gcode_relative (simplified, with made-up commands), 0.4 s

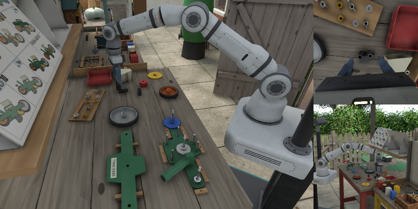R 744 153 86, 0 0 -100, 80 -60 0, 74. Base. Camera 101 865 568, 41 -71 -57, -87 -50 0

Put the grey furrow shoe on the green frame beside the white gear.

G91 G1 X-0.6 Y1.0 Z-20.1 A0.0 B0.0 C1.0 S66.2
